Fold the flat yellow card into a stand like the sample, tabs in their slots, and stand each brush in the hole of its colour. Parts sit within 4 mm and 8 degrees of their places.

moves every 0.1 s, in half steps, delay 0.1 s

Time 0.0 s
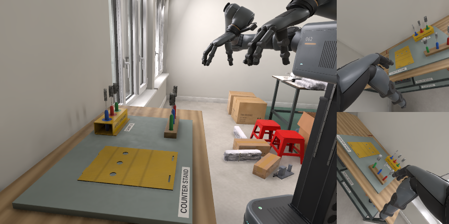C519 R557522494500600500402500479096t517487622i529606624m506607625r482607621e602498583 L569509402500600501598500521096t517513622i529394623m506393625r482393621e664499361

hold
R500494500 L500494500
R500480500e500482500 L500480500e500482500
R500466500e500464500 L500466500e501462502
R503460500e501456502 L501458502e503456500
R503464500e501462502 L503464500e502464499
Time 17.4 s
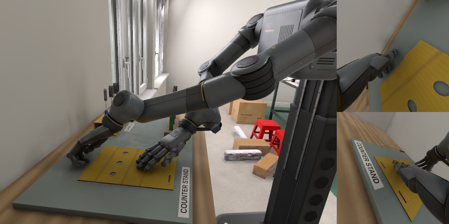C519 R505599397491598485415485449028t558603574i533643597m506654600r478644596e550533502 L445592390499594466599497490000t567405580i527427601m506424607r485429602e552519379

R500534503 L502504499
R498530501r500497504 L503506500
Rm500496505r501496506 L503506497
L507504496i500501500
Ri500498503m500495506r501494507 L509504495
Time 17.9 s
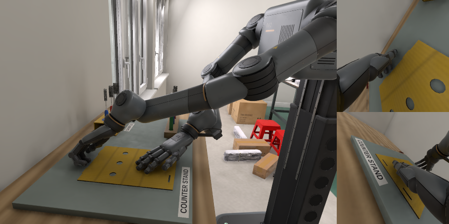C519 R505602396486598483416479451031t558603574i534644595m506657596r478648592e554536501 L446591391499594466599497490000t567405580i527426601m506424607r485429602e553520378

Rm500494507r501495507 L509504495i500501499
Rr501493508 L507504496i500502499
Ri500498502m500494508 L505506496
Ri500497503m500494508r501494508 Li500505498
Ri500498502m500493509r501492509 Li499506498
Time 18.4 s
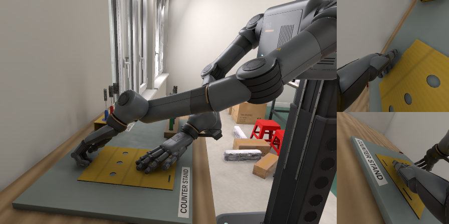C519 R505602396486597483416479451031t558603574i533644595m506657597r478648593e554536501 L448591391499594466599497490000t567405580i527423602m506424607r485429602e554521375

Ri500498502m500491511r501492510 Li499507498
Ri500497503m500490511r501493509
Rm500490511r501492509 L502502496i499508498
L502498496498500501500i499509497
Ri500498502m500489512r501491510 L502494496500500503500
R501524504505500485500i500498502r501492508 L505490496501502504500i499509497
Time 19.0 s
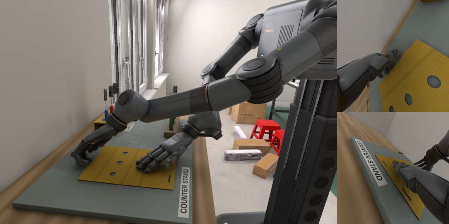C519 R505601396485597482416478451029t558603574i533642597m506655599r478645596e554536501 L448591391499594466600498490000t567405580i527424602m506424607r485429602e554520375

R501524504m500489511r501491509 L506484495501502507500i499509496
Ri500499501r501493507 L508480493501500507500
R501526504m500489511r501491508 L510474494501500510500i499510496
Ri500501499r501493506 L513472494502500511500
Ri500500501r501493506 L518470493502500511500i499510496
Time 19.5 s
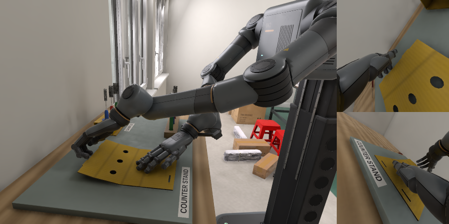C519 R504601396484597482416477451027t558603574i533641598m506653601r478644598e554536501 L448585391492594466599505490000t567405580i527426601m506424607r485429602e557521368

Ri500502498r501494505 L519468491500500513500
Rr501495504 L522474492500502513500
Rr500496503 L518484493499502508500
Rr500497502 L500504494500500500500
Rr500497501 L482528497499500490500i499506498
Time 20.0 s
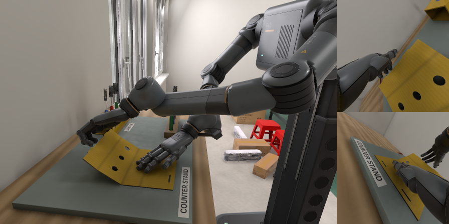C519 R504601396484597482416477451028t558603574i533642597m506653601r478644597e554536501 L452576390481593468598517490000t567405580i526429599m506424607r485429602e564521359

Rr500498500 L466546500498500483500i500505499
Rm500488512r500498500 L462554501499502480500i500504500
Rr500497501 L472552501504502478500i500502501
Rm500486514r501496504 L483544502512502477500i500495503
Rm500485515 L492526499509500487500i501493502
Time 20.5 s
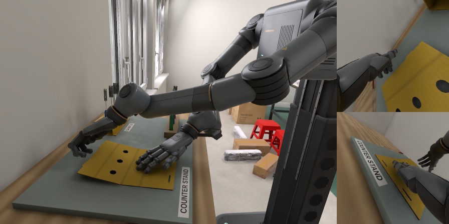C519 R505602396485597482416478451029t558603574i533643596m506655598r478646593e554536501 L446586390495595468599502490000t567405580i526434599m506424607r485429602e555520372

Rr501496505 L496510501505500496500
Ri500499501m500484516r501496506
hold
Rm500483517r501495506 L497502497
Ri500499501m500483517r501495506
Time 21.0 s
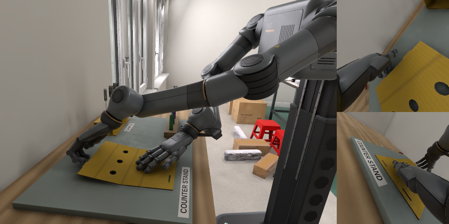C519 R505602396485597482416478451029t558603574i533643596m506655599r478646594e554536501 L445589391501596472599496490000t567405580i527427601m506424607r485429602e553519377

Ri500499502m500482517r501495507 L500508497
Ri500500501m500482517 L506516498
Ri500501500m500482517r501495507 L510518496
Rm500482517r501494506 L515512495e510502475
Rr501494506 L519506494504500499500
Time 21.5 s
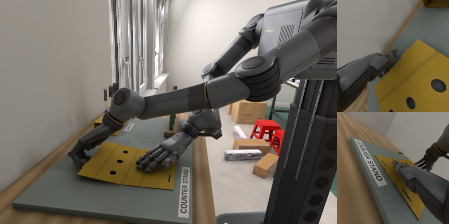C519 R505601396485597482416478451029t558603574i533643597m506654600r478645595e554536501 L446590391500596472599497489000t567405580i527427601m506424607r485427602e554520376

Rm500481517r501494506 L523502493511498498500r500505498
Rr501494507 L525492492521498497500r501508498
Rr501494507 L525480492530498495500r501509497
L526464491532498494500i500504499r501510497
L533458490526498493500i500504498m500504498r501506497
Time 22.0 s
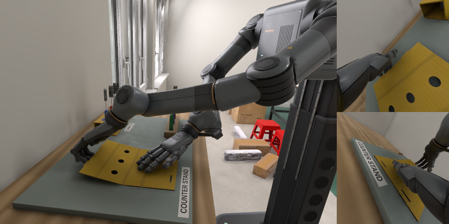C519 R505601396484597481416477450028t558603574i533643597m506652602r478644597e554537501 L450586391501599486599497488000t567405580i527424602m506423607r484422603e557519365

Rm500483515r501495505 L543456489517496496500i500504498r500505498
L553456488t499500500m500504498r500505498
L562462489m500504498r500505499
Rm500484515 L565472489t499500500m500504498r500504499
L562484489t498499500e543488452
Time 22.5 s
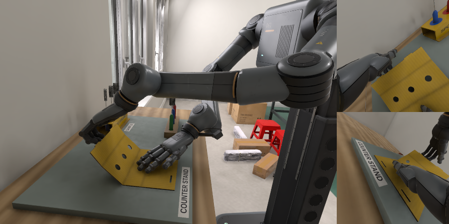C519 R505601396484597482417477450028t558603574i533643597m506652602r478644597e554536501 L460570390502600498599498488000t566405580i527425601m506425605r484424597e566516350

L555494490t497499499r500502500
Lm500501500r500501500
L490520495
L460534500502500496500r500501500
Rm500483515 L444548503t501500500
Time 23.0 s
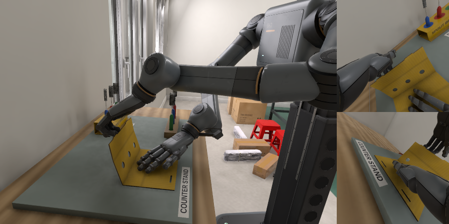C519 R505601396485597482416477450028t558603574i533643597m506653602r478644597e554536501 L469566389502600499599498489000t563403579i527428600m506427604r485428594e573514344

R497528505r501495506 L440548504r500501500
L439540505t502501501r500501500
R498520504m500484514 L444520503503498497500
R500504506 L453494501
R507490505 L464474502t502501500i500499501m500497503r500501508
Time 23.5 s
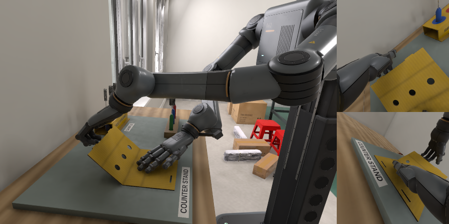C519 R505601396485597482416477450028t558603574i533643597m506652602r478644598e554536501 L454573391504600499599496488000t565404579i527428600m506427604r485429593e561515356

R518478503e482482507 L479462503
R544476499m500489510r500497503 L489460502
R571486494m500491507r500503497 L497470500
R583500492m500494505r499505495 L500484500
R574510491m500496503e519516497
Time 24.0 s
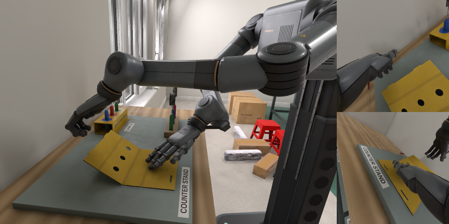C519 R514595396490598484415483450022t558603574i533643597m506640614r479639603e553536504 L449565391504600499599496489000t567405579i527427601m506425607r485429601e557511359

R552522492m500498502r500502497 L500500500
R526536496m500499500
R510542499m500499501
R506540500m500498502
R502534499m500498503
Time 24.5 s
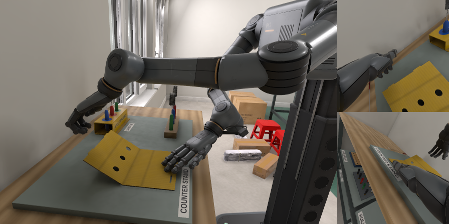C519 R525599395488598483415481451027t558603574i533643597m506650604r478644597e558540503 L449564392504600499599496489000t567405579i527427601m506425607r485429601e557511358

Rm500496505
R496522498
Ri500497503m500492508r500498503
Ri500499500m500492509
Ri500496503m500491509r500497504
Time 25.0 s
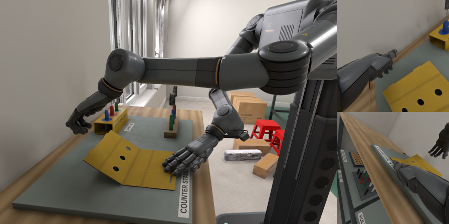C519 R526601394486597482415479452030t558603574i533643597m506656598r478647593e559541503 L449564391504600499599496489000t567405579i527427601m506425607r485429601e557511358

Ri500501498r501496505 L496504495
Ri500501498m500491510r501495506 L493506495
Ri500501497m500492509 L493506495
Ri500501497r501495507
Ri500501497m500491510r501494507
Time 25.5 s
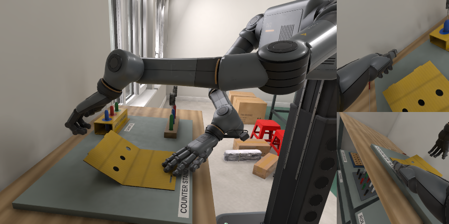C519 R525601394486597482415479452029t558603574i533642598m506655599r478647594e559541503 L449564391504600499599496489000t567405579i527427601m506425607r485429601e557511359

Ri500501496
Rm500490511r501493508 Lt501501500
Ri500499498m500490511 Lt503508504
Ri500501499m500489512r501493507 Lt501507504
Ri500499503r501494507 Lt502508504
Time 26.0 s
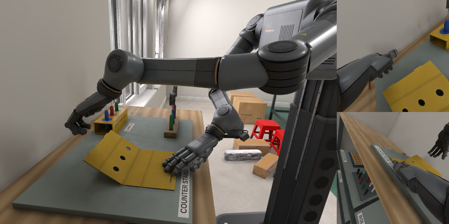C519 R525601394486597482415479451029t558603574i533642595m506655599r478646595e559541503 L449564391504600499599496489000t567407580i527427601m506425607r485429601e557511359

Rm500488512r501493507 Lt505511506
Ri500499502m500488512r501492508 Lt507513507
Rm500488513r501492509 Lt507514508
Rr501492509 Lt506515508
Rm500488513 Lt504516508
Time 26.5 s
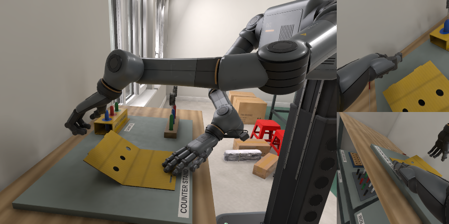C519 R525601394485597482415478451028t558603574i533642597m506654600r478645596e559540502 L449564391504600499599496489000t574423589i527427601m506425607r485429601e557511359

Rm500489512 Lt503516508
Rm500487512r501492509 Lt501517508
Rm500487513 Lt500517508
Rm500487513r501491509 Lt499518508
Rm500488511r501493507 Lt497518507
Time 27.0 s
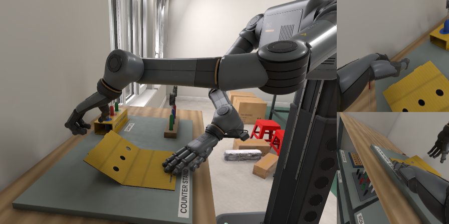C519 R525601394485597482415478451028t558603574i533642597m506653601r478645597e559541503 L449564391504600499599496489004t578447601i527427601m506425607r485429601e557511359

Rm500489511 L497506497t496517507
Rr501492508 L497510497t494517506
Rm500488512 L496514498500500497500t493517506
L495516497499500496500t492516505
Rm500487512r501491509 L495518497499500496500t491516504
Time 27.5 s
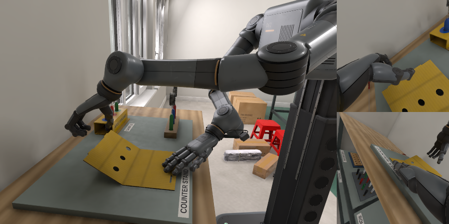C519 R525601394485597482415478451028t558603574i533642597m506654601r478645596e559540503 L448566391504600499599496489030t571472612i527427601m506425607r485429601e557511359

L496520498t490512504
L496520498502500496500t489508504
L496520495t488504504
Rm500487512 L496518498499500496500t488501503
Rm500487513 L499518498499500493500t488501503
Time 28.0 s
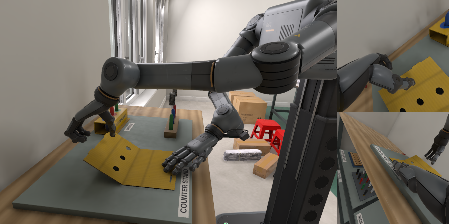C519 R525601394485597482415478451028t558603574i533642597m506653601r478644597e559540503 L448570391508600499599492489047t556489619i527427601m506425607r485429601e555512363

L500516497499500493500t488500503
L503516497499500493500t488500502
L503518497501500492500t488499502
L503518497499500490500t488499501
L503518497499500490500t488499501
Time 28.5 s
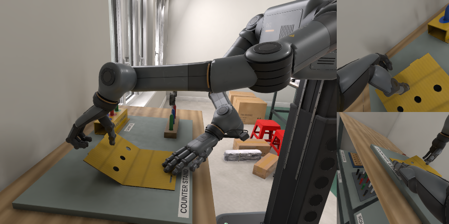C519 R525601394485597482415478451028t558603574i533642597m506653601r478644597e559540503 L449574390514599498598485489047t537489623i527427601m506425607r485429601e553512366

L503516497501500492500t488499500
L505516496499500493500t488499500
L507516496t491499500
L513516497
L515516495
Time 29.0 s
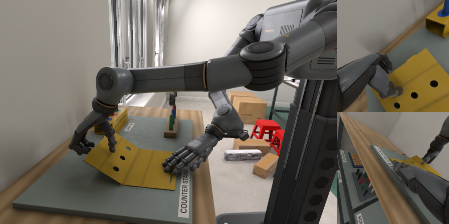C519 R525601394485597482415478451028t558603574i533642597m506653601r478644597e559540503 L451578390521598497597479489045t519488624i527427601m506425607r485429601e552512369

L512514495t499500500
L509512495
L503510497501500504500
L499510498502500514500
L497512497503500519500e528514471
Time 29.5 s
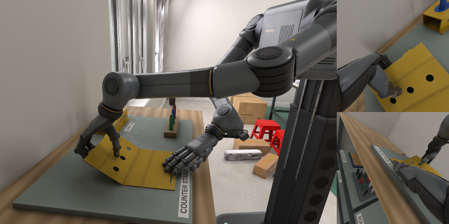C519 R525601394485597482415478451028t558603574i533642597m506653601r478644597e559540503 L454581390520598497597480489045t517487624i527427601m506425607r485429601e555514365

L497512497503500521500e526514472
L496512495502500524500
L499516496504500529500
L500516494503498531500t500498500
L505518493503498534500t500495500
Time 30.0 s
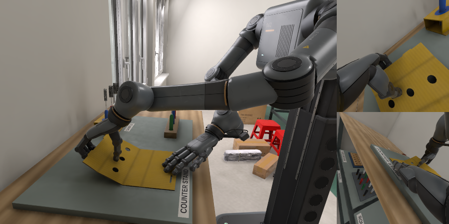C519 R525601394485597482415478451028t558603574i533642597m506653601r478644597e559540502 L453582390498600500599502489048t517490623i527427602m506424607r485429602e563519358

Rr501492509 L512520492503500534500t501492500
L518518490503500534500t501490500
L521518490501500528500t502490501
Rr501493508 L523518490500498518500
Rr501492509 L525518489501498507500
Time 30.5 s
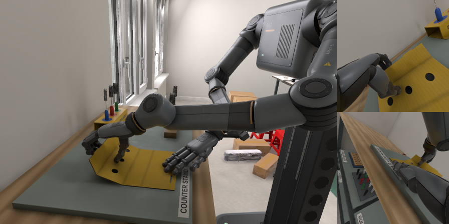C519 R525601394485597482415478451028t558603574i533642597m506653601r478645597e559540502 L457581390472596503595528489041t517482623i527426602m506424607r485427603e576529353

Rr501491509 L526518491500498497500t499513500
Rr501489511 L528518492498498486500t499522500
Rr501492508 L528520492498500476500t499524500
Rr501491509 L523518493497500469500t500516499e476462481
Rr501491508 L520516496497498463500t500505499e464458489
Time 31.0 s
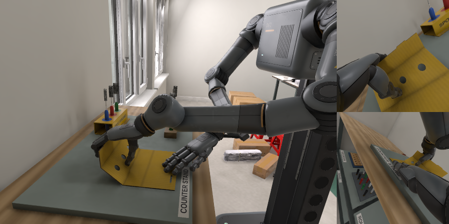C519 R525601394485597482416478451028t558603574i533642597m506653602r478644598e559540502 L463583389478598502597522489052t517494624i527426601m506424607r485427602e580527349

Rr501492507 L519522494497498460500t500494500
Rr501493507 L516522494497500460500t500490500
L512520495t500490501
Rm500487512r501492508 L507514496503498500500
Rr501492508 L505510496504498517500
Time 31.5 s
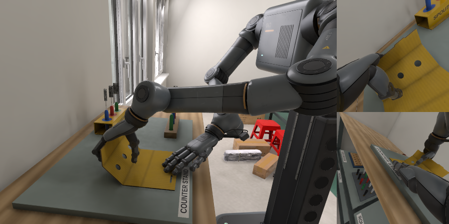C519 R525601394485597482416478451028t558603574i533642597m506653602r478644597e559540503 L467583389506600498599494488050t517491623i527425602m506424607r485426603e570518349

L502506496504498523500
Rr501493507 L492498497504498526500t500499500
L479490497504498529500
L475488498503500513500
L482494500501500486500
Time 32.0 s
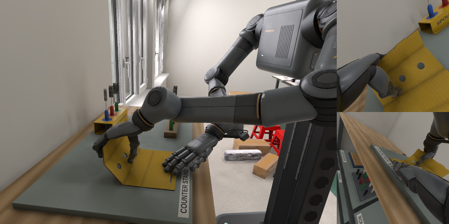C519 R525601394485597482416478451028t558603574i533642597m506653601r478644597e559541503 L464581389484599501598516489046t517488624i527427601m506424607r485429601e577523347

Rr501492508 L484498500498500467500
L487500500496500461500
L489498499496500461500
L490500501496500461500
L492500499498500470500
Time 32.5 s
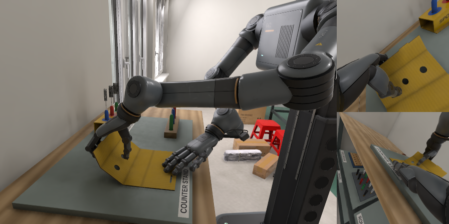C519 R525601394485597482415478451028t558603574i533642597m506653601r478644597e559541503 L462580389510600498599490489045t517488624i527427601m506424607r485429601e565516353

L494500500
Rm500488512
R501524502507498486500
Rr501492509 Lt500502500i500502501m500502501r500499500
Lt500513501i499505502m500505502r500495497
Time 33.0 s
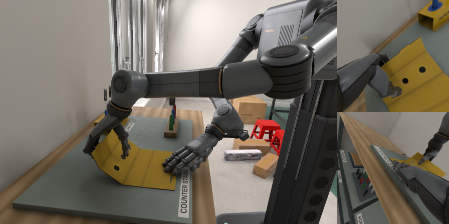C519 R525601394485597482416478451028t558603574i533642597m506653601r478644597e559540503 L461579389523597497597477489045t517488624i527427601m506424607r485429601e559513358

Rm500487513r501492509 Lt501513501m500499503r499494499
Lt501513500i499505502m500492503r499491503
Rr501493508 Lt500514497i499505502m500490503r499491502
Rr501493507 Lt499512497i499505502m500492503r499491502
Rr501492508 Li499505502m500495503r499494502
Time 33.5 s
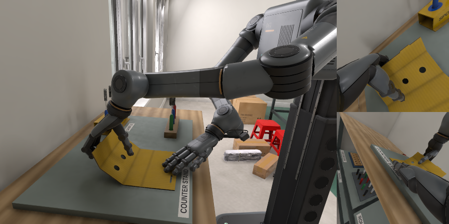C519 R525601394485597482416478451028t558603574i533642597m506653601r478645597e559541503 L461579389522597497597477490061t518503624i526433604m506420611r484420603e559513358

Rr501491509 Li500505502m500497503
Rr501493508 Li500502502m500497503r500498503
Rr501492508 Lt500501500i500498503m500497502r500498502
Rr501493507 Li501492504m500497502r500497502
Rr501491508 Li501490504m500497502r500497502
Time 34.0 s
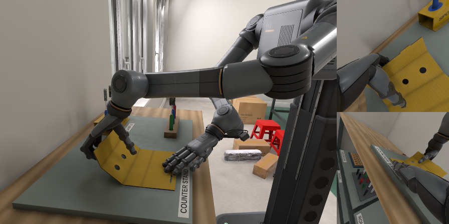C519 R525601394485597482416478451028t558603574i533642597m506653601r478645597e559541503 L461579389522597497597477490071t517513622i525436608m506414616r483413606e559513358

Rr501492507 Li501490503m500497502r500497502
Rr501492508 Li500495503m500497502r500497502
Lm500497502r500502503
Rr501491509 Li500500502m500497502r500504503
Rr501492509 L492498499501500502500i500500502m500497502r500504503
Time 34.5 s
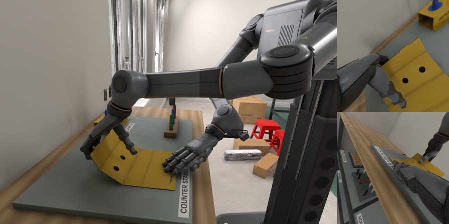C519 R525601394485597482416478451028t558603574i533642597m506653601r478644597e559541503 L461579389522597497597477490079t517513622i526425614m506409619r483409609e559513358

L484490500501500504500i500499502m500496502r500503503
L474476501501500507500i500498502m500496502r500501503
Rm500486512r501492508 L467464499502500511500i500498502m500496502r500500502
L467452499502500514500i500497502m500496501r500498502e495480491
L470446499502500514500i500497502m500496501r500497502
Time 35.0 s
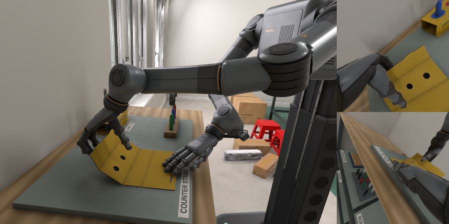C519 R525601394485597482416478451028t558603574i533642597m506653601r478644597e559541503 L457574390517599498598483489083t517513622i527423617m506403622r484413614e558512358

Rm500486513 L476454500502500511500i500497502m500496501r500497502
Rm500485514 L482468500501500507500i500497502m500496501r500497502
L489482499501500504500i500497502m500496501r500497501
Li500497502m500496501r500496501
L497504497500500500500i500496501m500496501r500496501
